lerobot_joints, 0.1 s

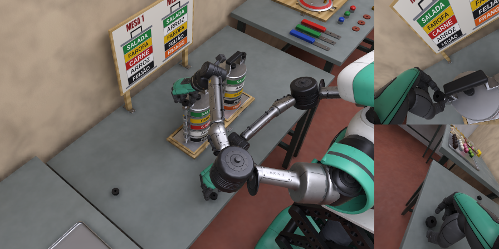R joints 78 -12 -91 71 66 -49 7, 387 295 28, -1 0 -100, 20 98 0, 26, tips 15 18 124, 15 75 125, 6 43 74, -10 40 66, -21 39 60. L joints 115 44 -96 93 69 -77 64, 618 177 254, 0 0 -100, -98 -20 0, 11, tips 15 -28 124, 16 -64 126, 6 -45 64, -10 -43 57, -22 -42 52. Torso joints 219. Base. Camera 36 869 1201, 41 -50 -76, -77 -64 0
{"right_j1.pos": 78.1, "right_j2.pos": -11.8, "right_j3.pos": -91.3, "right_j4.pos": 70.6, "right_j5.pos": 66.4, "right_j6.pos": -49.2, "right_j7.pos": 6.6, "right_grip.pos": 27, "right_thumb_x.pos": 15.3, "right_thumb_y.pos": 18.2, "right_thumb_z.pos": 123.9, "right_index_x.pos": 14.9, "right_index_y.pos": 75.1, "right_index_z.pos": 125.4, "right_middle_x.pos": 6.3, "right_middle_y.pos": 43.3, "right_middle_z.pos": 73.9, "right_ring_x.pos": -10.2, "right_ring_y.pos": 40.0, "right_ring_z.pos": 66.0, "right_little_x.pos": -21.0, "right_little_y.pos": 39.4, "right_little_z.pos": 59.8, "left_j1.pos": 115.0, "left_j2.pos": 43.5, "left_j3.pos": -95.9, "left_j4.pos": 93.2, "left_j5.pos": 69.1, "left_j6.pos": -76.7, "left_j7.pos": 63.9, "left_grip.pos": 12, "left_thumb_x.pos": 15.3, "left_thumb_y.pos": -28.5, "left_thumb_z.pos": 124.2, "left_index_x.pos": 15.5, "left_index_y.pos": -64.4, "left_index_z.pos": 125.5, "left_middle_x.pos": 6.4, "left_middle_y.pos": -44.9, "left_middle_z.pos": 64.2, "left_ring_x.pos": -10.0, "left_ring_y.pos": -42.6, "left_ring_z.pos": 57.2, "left_little_x.pos": -21.8, "left_little_y.pos": -41.5, "left_little_z.pos": 51.9, "t1.pos": 218.7, "forward.pos": 0.0, "left.pos": 0.0, "turn_left.pos": 0.0}

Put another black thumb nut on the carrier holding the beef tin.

{"right_j1.pos": 77.6, "right_j2.pos": -11.9, "right_j3.pos": -91.6, "right_j4.pos": 70.1, "right_j5.pos": 66.1, "right_j6.pos": -48.7, "right_j7.pos": 6.4, "right_grip.pos": 27, "right_thumb_x.pos": 15.4, "right_thumb_y.pos": 18.1, "right_thumb_z.pos": 123.9, "right_index_x.pos": 14.8, "right_index_y.pos": 75.0, "right_index_z.pos": 125.4, "right_middle_x.pos": 6.3, "right_middle_y.pos": 43.3, "right_middle_z.pos": 74.0, "right_ring_x.pos": -10.3, "right_ring_y.pos": 40.0, "right_ring_z.pos": 65.9, "right_little_x.pos": -20.6, "right_little_y.pos": 39.5, "right_little_z.pos": 60.0, "left_j1.pos": 114.5, "left_j2.pos": 43.7, "left_j3.pos": -96.0, "left_j4.pos": 93.7, "left_j5.pos": 68.6, "left_j6.pos": -76.4, "left_j7.pos": 64.4, "left_grip.pos": 0, "left_thumb_x.pos": 16.2, "left_thumb_y.pos": -38.9, "left_thumb_z.pos": 121.3, "left_index_x.pos": 17.0, "left_index_y.pos": -52.6, "left_index_z.pos": 122.5, "left_middle_x.pos": 6.4, "left_middle_y.pos": -45.0, "left_middle_z.pos": 63.8, "left_ring_x.pos": -10.0, "left_ring_y.pos": -42.8, "left_ring_z.pos": 57.0, "left_little_x.pos": -21.4, "left_little_y.pos": -41.7, "left_little_z.pos": 51.6, "t1.pos": 218.7, "forward.pos": 0.0, "left.pos": 0.0, "turn_left.pos": 0.0}
